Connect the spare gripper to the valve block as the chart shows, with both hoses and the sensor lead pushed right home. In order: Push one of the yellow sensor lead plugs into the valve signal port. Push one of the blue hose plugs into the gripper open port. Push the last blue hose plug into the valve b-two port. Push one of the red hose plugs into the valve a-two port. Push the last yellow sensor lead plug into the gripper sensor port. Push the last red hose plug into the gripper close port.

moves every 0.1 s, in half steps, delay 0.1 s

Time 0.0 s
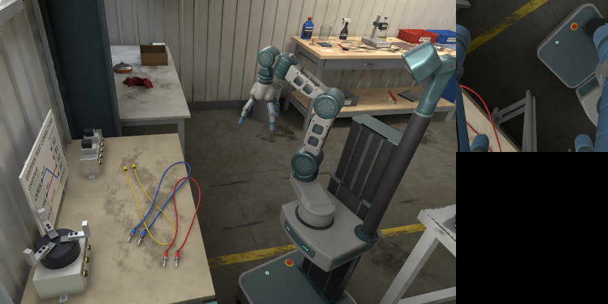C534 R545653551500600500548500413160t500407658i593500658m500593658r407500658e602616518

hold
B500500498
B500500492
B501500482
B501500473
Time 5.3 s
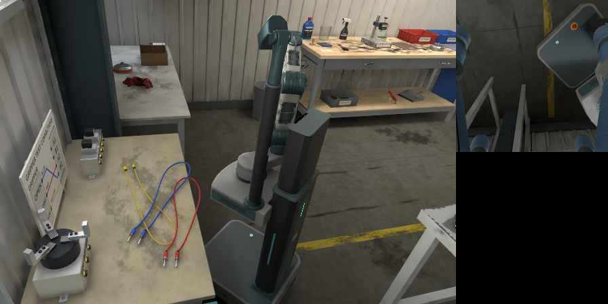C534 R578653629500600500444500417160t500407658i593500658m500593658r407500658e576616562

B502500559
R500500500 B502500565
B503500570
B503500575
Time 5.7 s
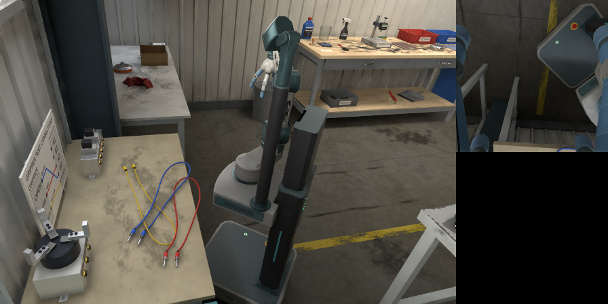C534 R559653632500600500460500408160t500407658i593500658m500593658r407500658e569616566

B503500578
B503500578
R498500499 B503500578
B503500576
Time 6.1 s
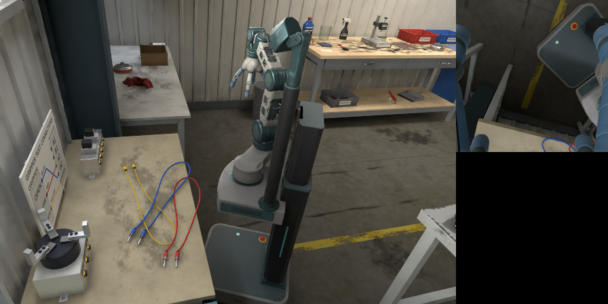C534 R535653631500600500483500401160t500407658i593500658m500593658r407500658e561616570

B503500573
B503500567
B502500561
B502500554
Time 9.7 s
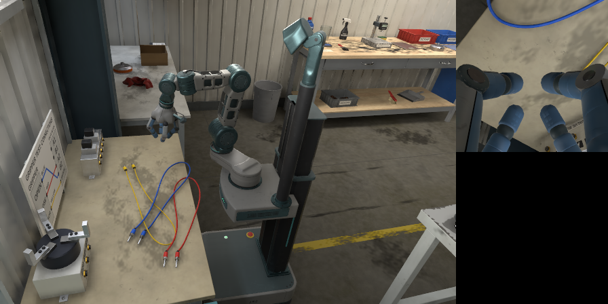C534 R437686553482598511404485475035t500473657i527500657m500527657r473500657e517617567

R450528444517532523500
R446532443519532521500
R444534442522532521500
R446540446521528518500
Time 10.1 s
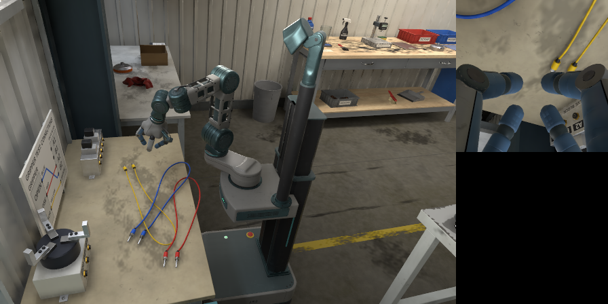C534 R426692542471591529404471496035t500473657i527500657m500527657r473500657e504616558

R449542454518524516500
R461544478514518512500
R474540494509512508500
R487526502505506504500
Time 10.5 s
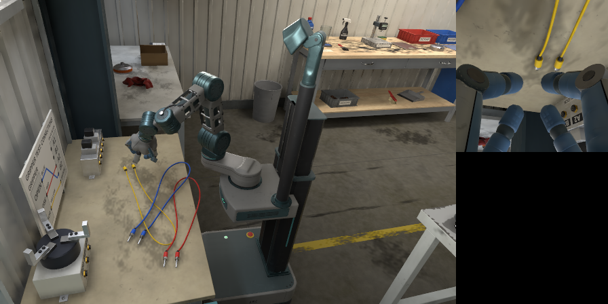C534 R417701535469584544408462507035t500473657i527500657m500527657r473500657e489617539

hold
hold
hold
R488514514503502503500
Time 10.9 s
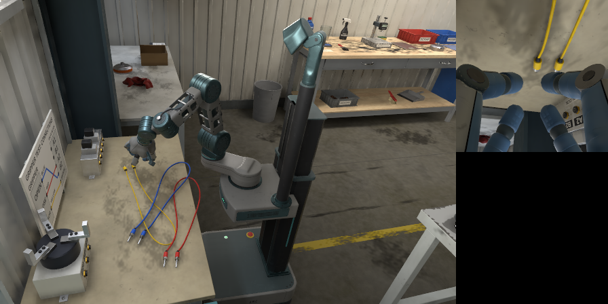C534 R416703535468583546408461508035t500473657i527500657m500527657r473500657e486618537

R475530529509502505500
R464544540512504508500
R460550544515504510500
R460552544515504510500
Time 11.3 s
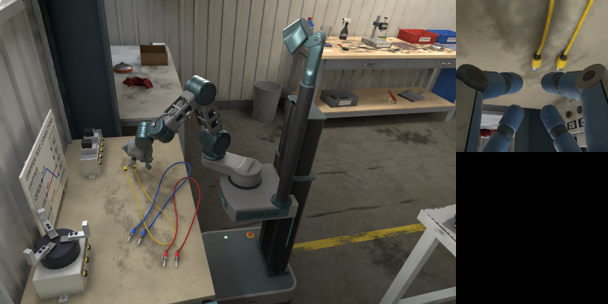C534 R410709542466579552410456508035t500473657i527500657m500527657r473500657e482620534

R465552541513504509500
R477552527508502506500
R488550514
R497540503
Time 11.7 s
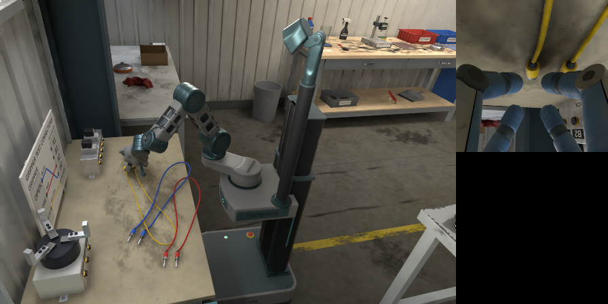C534 R403720549464572559413451506035t500473657i527500657m500527657r473500657e472625528

R500528500
R501518498500500500500
Rt500496502i504500502
Rt500494502i506500502
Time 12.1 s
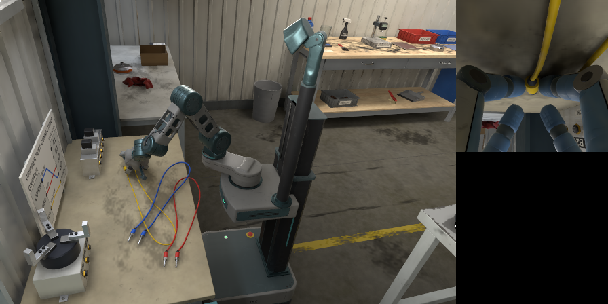C534 R403724549463572559414450507030t500478655i522500655m500527657r473500657e469627526

Rt500492503i507500503
Rt500491503i508500503
Rt500494502i506500502m500488500r512500500
Rt500495502i505500502
Rm500488500r512500500
Rt500499501i498500500m500497497r503500497
Rt500506498i487500495m500489492r511500492
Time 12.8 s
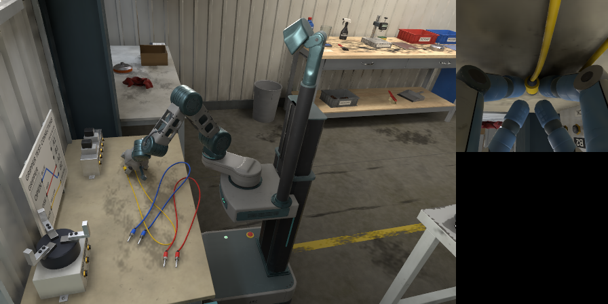C534 R403724549463572559414450507020t500478655i522500655m500516658r484500658e469627526

Rt500513494i478500489m500481485r519500485
R499496502t500513493i478500487m500481486r519500486
R499474502t500513494i478500488m500483489r517500489
R499444504500492500500t500511495i481500490m500487493r513500493
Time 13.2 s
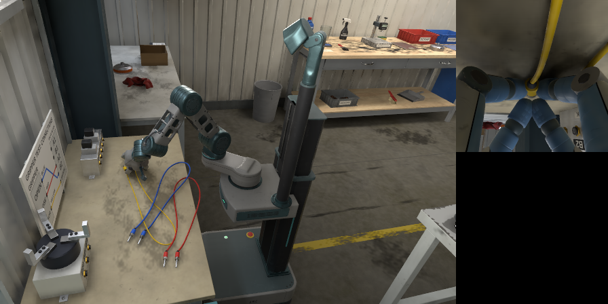C534 R403724549464572559413451506009t500481654i519500654m500509651r491500651e469627526

R500422506500480500500t500505498i490500495m500495498r504500498
R499416517500468500500t500504499i492500497m500497499r502500499
R495424530500462500500t500506498i488500495m500494497r506500497
R495438540500462500500t500509496i485500492m500491494r509500494
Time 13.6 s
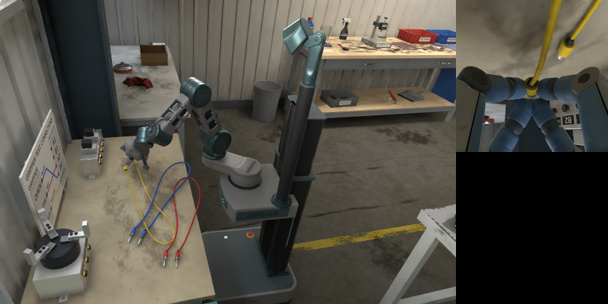C534 R403710551456572554413451495011t500480655i519500655m500510653r490500652e479621535

R491450545500460500500t500511495i482500491m500488493r512500493
R489462551500460500500t500512494i480500489m500486491r514500491
R489472556500460500500t500514492i477500486m500484489r516500489
R489480559499460502500t500514493i478500487
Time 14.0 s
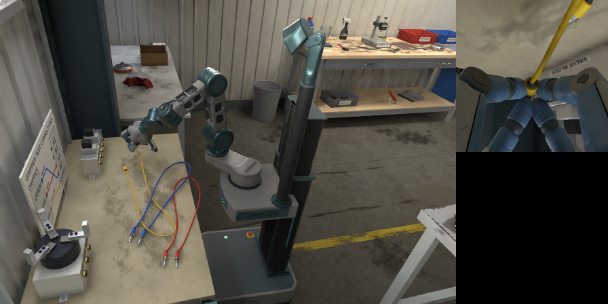C534 R400699559443572539418451470010t500481655i518500655m500509652r490500652e494617552

R488486558499460502500
R488490558499460502500r516500490
R486492559500460500500
R487492562500460500500
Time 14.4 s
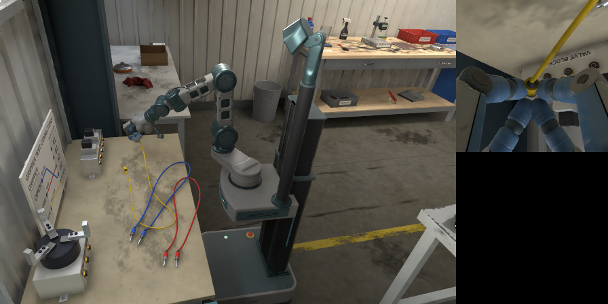C534 R398696571434572521430451448009t500481655i518500655m500509652r491500652e504616564

R485492564497458500500
R478492566497458500500
R471492568497460500500
R455498562499460502500
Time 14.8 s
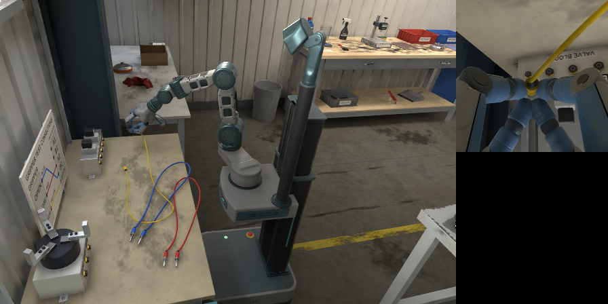C534 R394694583431572501448451430009t500481655i518500655m500509652r491500652e504617573

R436504551499462502500
R430510530500472500500
R440512506500486500500
R461508493t500511494i481500489m500487492r513500492
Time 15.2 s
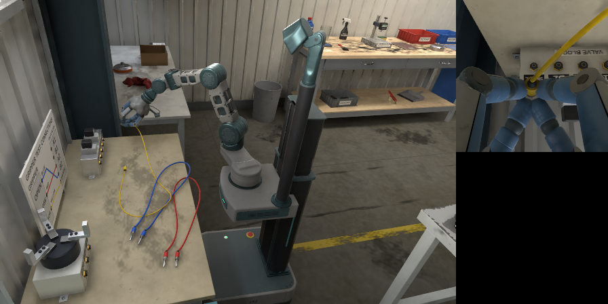C534 R382694593433572483467451419009t500481655i518500655m500509652r491500652e490624584

R483504496t500505498i490500495m500495498r505500498
Rt500503499i492500496m500498499r502500499
R500500500i493500497m500498499r502500499
hold
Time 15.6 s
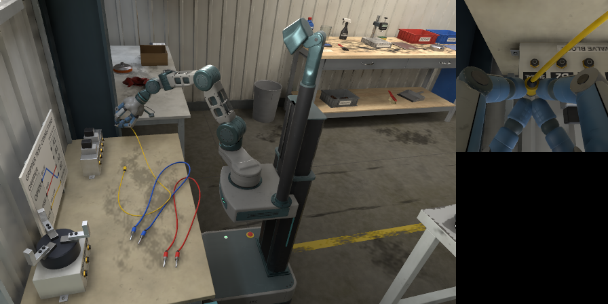C534 R377695592433572482469451419011t500480655i519500655m500510653r490500653e485626585

hold
hold
hold
hold
R491516498500498497500t500506497i490500495m500495497r505500497
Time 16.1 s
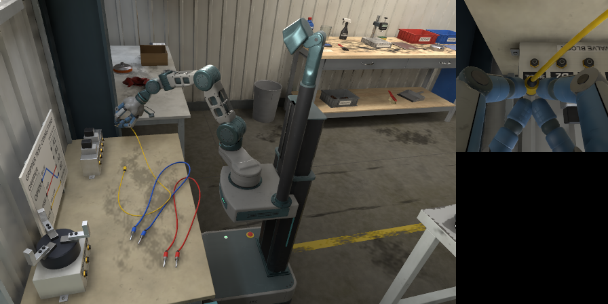C534 R377695592433572482469451419012t500480655i519500655m500511653r489500653e485626585

R482534493t500509495i485500492m500491494r510500494
R473552488502496494500m500490494
R470560485502496491500t500510496i484500492m500489494r511500494
R466558487501496493500
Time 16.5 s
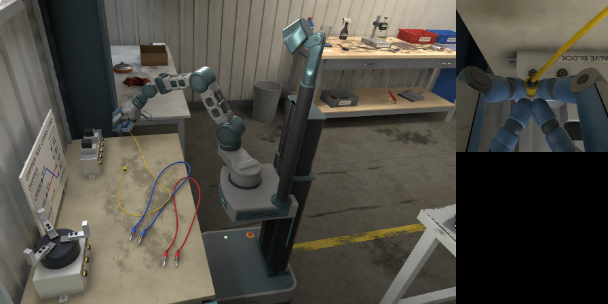C534 R373703591436574481469453418010t500480655i518500655m500510652r490500652e480629585

R465552489502496494500
R469534490
R472520492e475524502
R480506496500500500500
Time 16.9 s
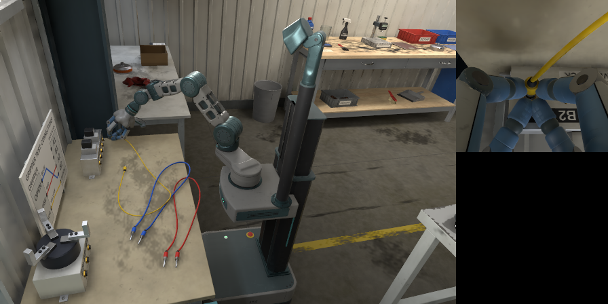C534 R366713588439577481469454416010t500480655i518500655m500510653r490500653e470635585

R487502497t500511494i482500490m500488492r512500492
R488500495t500510495i484500491m500490494r510500494
R490500497
R491498498
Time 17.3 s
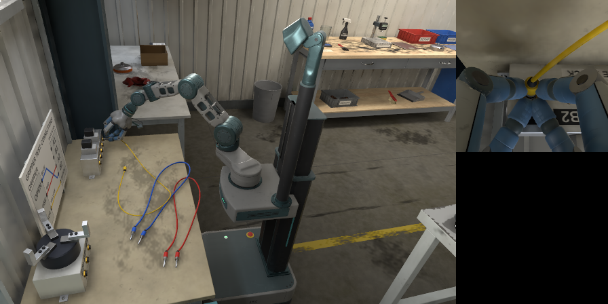C534 R363713587439577480469455416010t500481655i518500655m500509652r490500652e467637585

R490498497499500502500
R488500495498500506500t500513494i480500489m500486491r514500491
R488500495498500512500t500515492i476500485m500482488r518500488
R490500497t500518490i472500482m500478485r522500485
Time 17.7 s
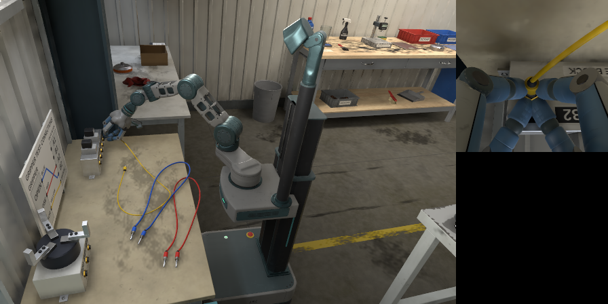C534 R362713587438576480470453417009t500481655i518500655m500509652r491500652e467638585

Rt500521488i468500478m500475481r525500481
Rt500523486i465500475m500472478r528500478
Rt500524485i464500473m500471476r530500476
hold
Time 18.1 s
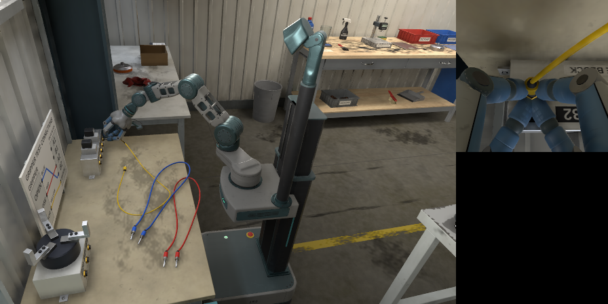C534 R362713587436574480471452417007t500482654i517500655m500508652r492500652e467638586

R493500496t500521487i467500476m500474479r526500479
R497500497t500511495i481500490m500489493r511500493
R498500499t500498501i500500501m500509503r491500503
Rt500494503i507500503m500516505r484500505
R497500497499500502500t500494503i507500503
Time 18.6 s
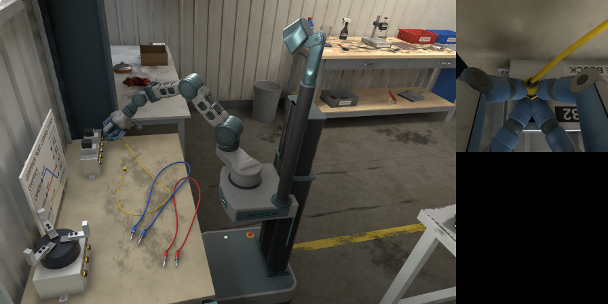C534 R362713587436574480471452417011t500481655i518500655m500510653r490500653e468638585

Rt500495502i507500502
Rt500498501i503500501
Rm500504502r494500503
R502500501t500501500i499500500m500505502r493500503
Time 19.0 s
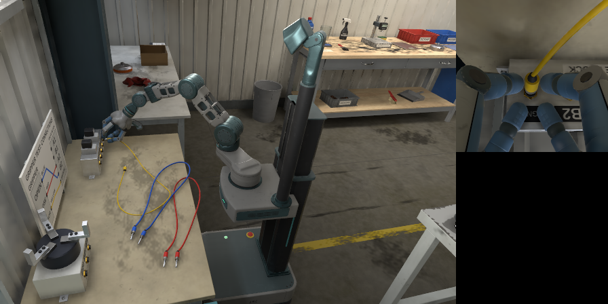C534 R362713587435573479471452417028t500474658i526500658m500522656r480500656e468638586

R509500502
R509502502500502503500m500505502r493500503
R506506502500506503500m500501501r494500502
R502506501500508503500m500499500r499500500
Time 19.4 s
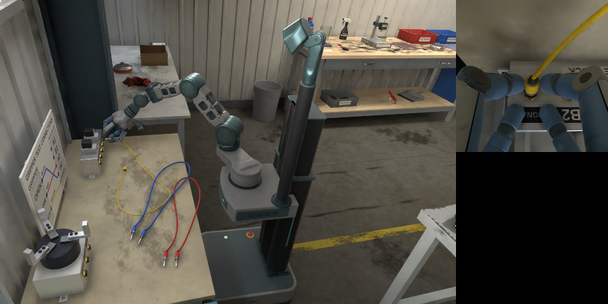C534 R364713588434573480471451418032t500475658i525500658m500526658r474500658e469637586

Rr502500499
hold
Rr502500499
hold
Rt500507500i493500500m500493500r507500500
Rt500513500i487500500m500487500r512500500
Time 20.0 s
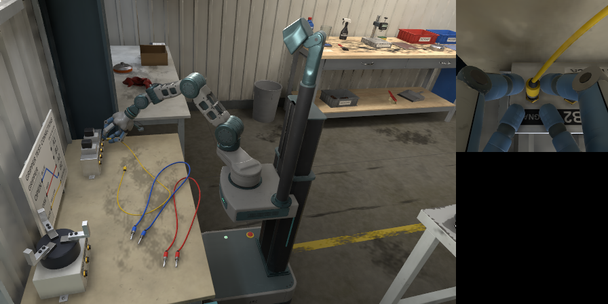C534 R364714588433572482469451418031t500475658i525500658m500525658r475500657e470636585

Ri499500499r512500500
Rt500508494i484500491m500487492r511500493
Rt500518486i468500478m500477481r522500482
Rt500522483i462500473m500474477r526500478
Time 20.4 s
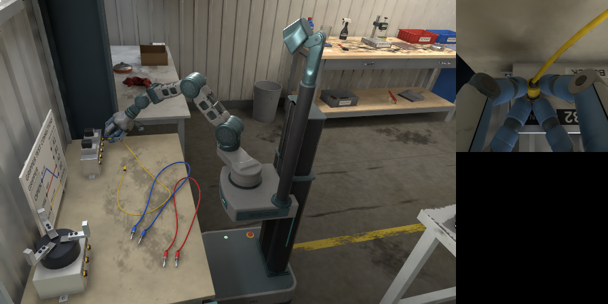C534 R364714588433572482469451419012t500482659i522500659m500512657r487500657e470636585

Rt500524484i460500471m500474478r526500479
R496498499t500525484i458500468m500473478r527500478
R491498498m500473478
R487498497r527500478
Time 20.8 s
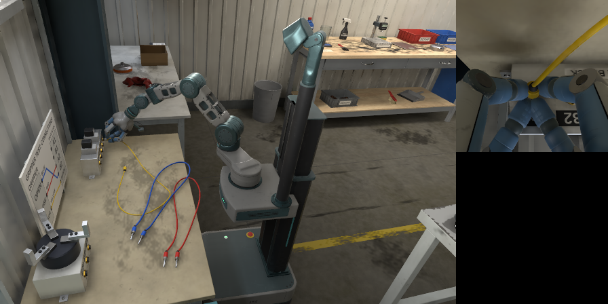C534 R364714588433572482469451419006t500483655i520500657m500508651r491500651e469636585

R484498494
R480496493
R478496492t500523485i458501467
R478496492
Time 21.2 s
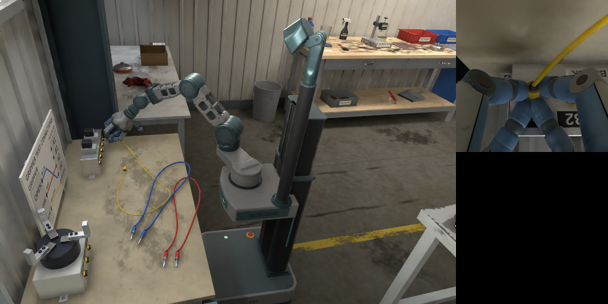C534 R363715588434573482468451419005t500484655i521500657m500508651r491500651e468637585

R482496493
Rt500524485
R485498493
R490498494
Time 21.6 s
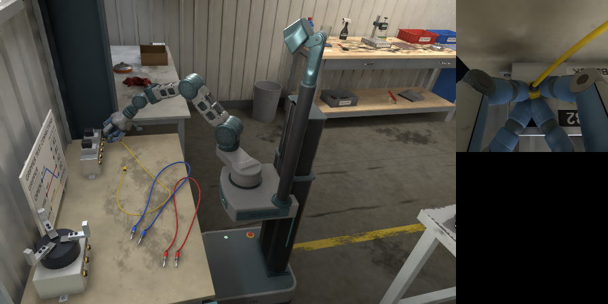C534 R362714588434573482468452419005t500484654i521500657m500508651r491500651e467637585

R494498495
R494498495
R494498495
hold
hold
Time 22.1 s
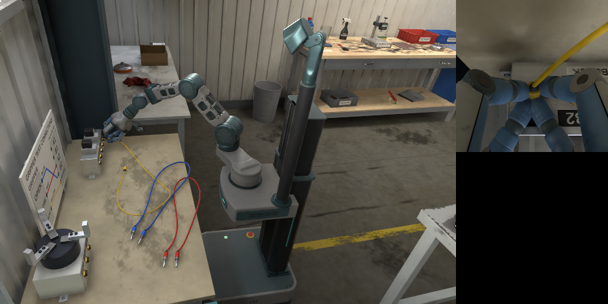C534 R362714588434573482468451419005t500484654i521500657m500508651r491500651e468637585

R497498495
R500498497
R503498497
hold
R503498497
hold
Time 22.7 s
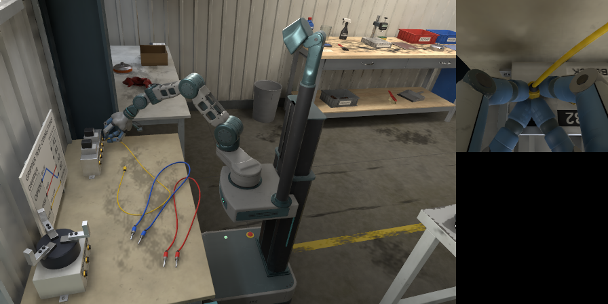C534 R362714588433572482469451418005t500484655i521500657m500508651r491500651e468637585

hold
Rt500513493i476500487m500485490r515500490
R504496498t500499500i499500500m500501500r501500500
Rt500498500i502500500m500502500r498500500
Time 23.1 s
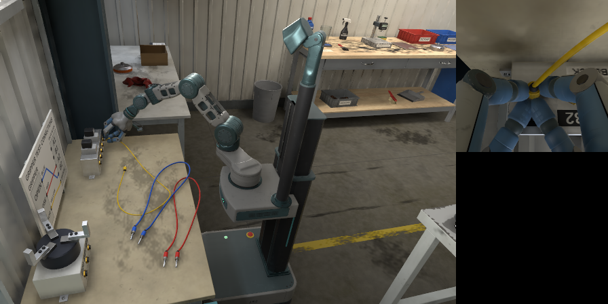C534 R362714588433572482469451418005t500484655i521500657m500508651r491500651e469637585

Rt500497500i504500500m500503500r496500500
Rt500497499i503500499m500503499r497500499
R503502500
Rr499500500
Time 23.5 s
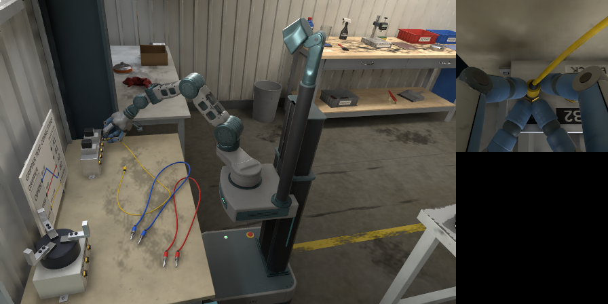C534 R363714587433572482469451418013t500480655i525500658m500512652r486500652e469636585

Rt500499500
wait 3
R502498501
R502496501
R504492501
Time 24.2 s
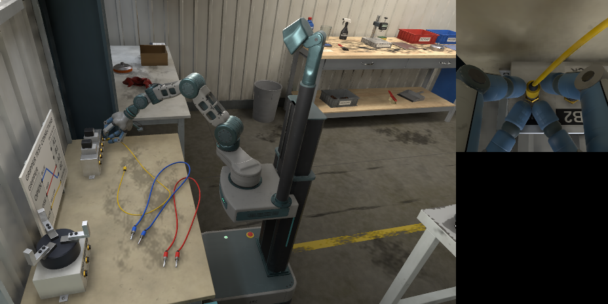C534 R363714587433572482469451418017t500478655i526500657m500513651r486500652e469636585

R510484503t500498501m500507503r494500503
R520472504t500497502i501500500m500510505r491500504
R533454504t500496502m500511505r490500504
R548436502500498500500m500508503r492500503
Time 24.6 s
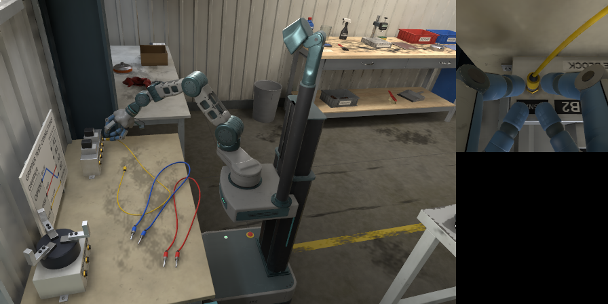C534 R366710588433572482469451418025t500476656i527500657m500520655r480500655e472634585

R565428485498492499500t500498501m500505502
R577432455500484497500
R579450425501478496500
R573474402501474496500
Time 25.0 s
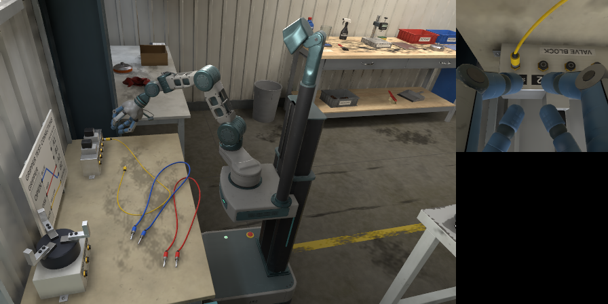C534 R380695583435572478475451416034t500473657i527500657m500526657r474500657e485626583

R566492388501472496500
R563502383502468494500
R561504381502466494500
R560504383502466494500
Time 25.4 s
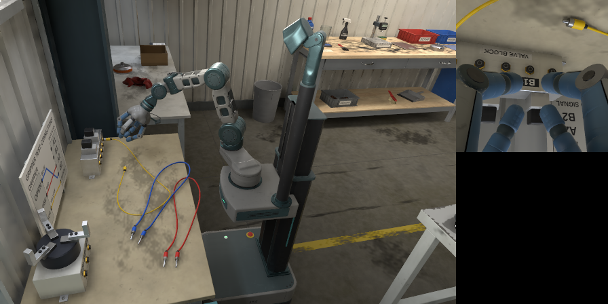C534 R394694560443575466491453412034t500473657i527500657m500526657r474500657e496620576

R560504383502464494500e520496483
R559504385502462494500
R560504386502462494500
R559504385504462495500
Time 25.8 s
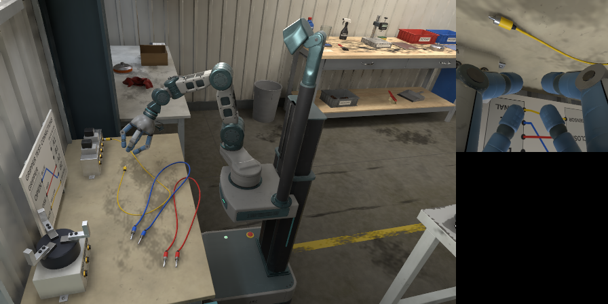C534 R408695535456577455512455411034t500473657i527500657m500526657r474500657e501618572

R560504383504464495500
R560502386504464495500
R559504385504464495500
R559504385504466498500
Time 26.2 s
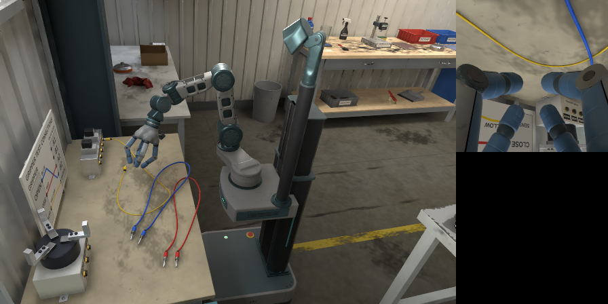C534 R421695511471580447534457416034t500473657i527500657m500526657r474500657e502617567

R560504383504468498500
R560502383504470498500
R557506386503474497500
R552512392501478498500
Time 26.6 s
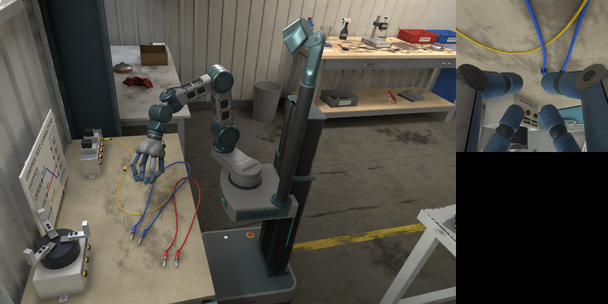C534 R434696486484582445552460425034t500473657i527500657m500526657r474500657e499617560

R541522409503482500500
R525534430503486500500
R512532458500492500500
R503516484
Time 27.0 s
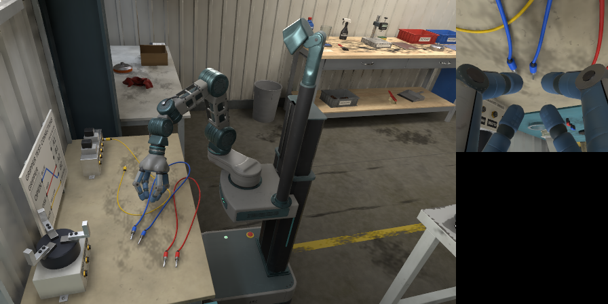C534 R442702468491583445560461431034t500473657i527500657m500526657r474500657e493617551

hold
R499500502500500500500
R500500500
R500502497
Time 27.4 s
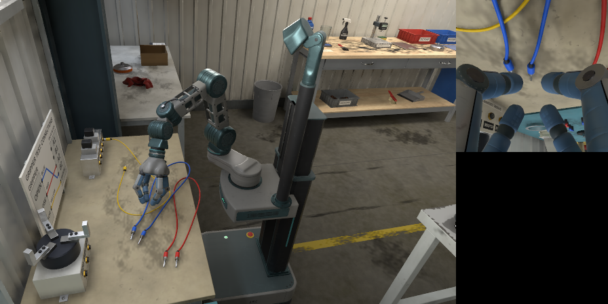C534 R442703468492583445561460431034t500473657i527500657m500526657r474500657e492618550

R496514480496500502500
R492528459492500501500
R490540444486500501500
R488544437482500503500
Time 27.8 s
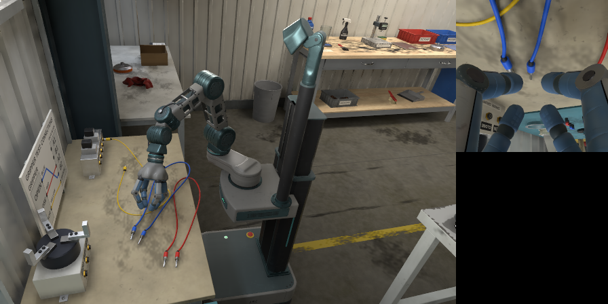C534 R441707462492581442561458433034t500473657i527500657m500526657r474500657e489619547

R488548437480500504500e458526457
R488550443483500504500e460534458
R493552462489500504500
R497550479
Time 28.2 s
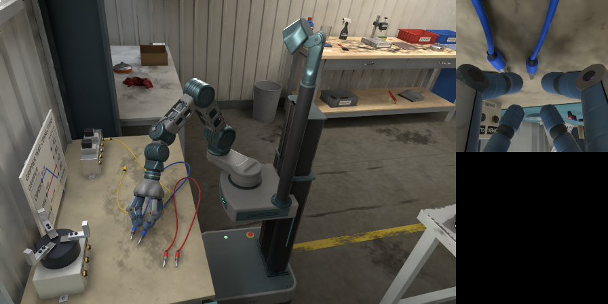C534 R439717449490573432562451438034t500473657i527500657m500526657r474500657e480624537

R498540493
R500530500
R500518503
Rt500497501
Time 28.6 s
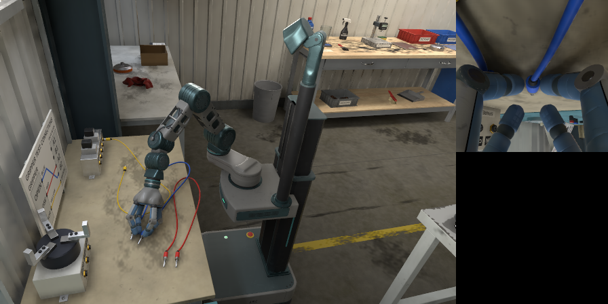C534 R438723447489572431563451439031t500476656i524500656m500526657r474500657e476627533

Ri505500502
Rt500494503i506500503
Ri507500503
Rt500507502i493500502m500488500r511500500
Rt500509502i492500502
Rt500504501i500500501m500488500r511500500
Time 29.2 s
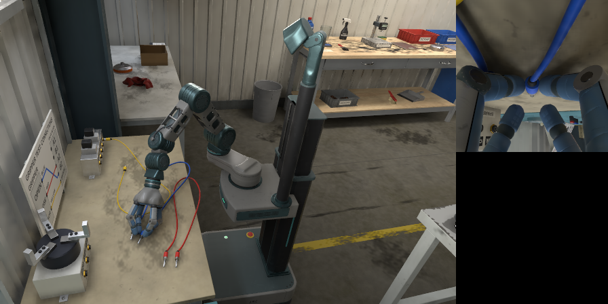C534 R438724447489572431563451439028t500478657i522500656m500525658r475500657e476627533

Rt500502498i496500498m500496498r503500498
Rt500510493i485500491m500488491r511500492
Rt500516490i475500485m500480485r520500486
R503498500t500518490i473500484m500480486r520500486
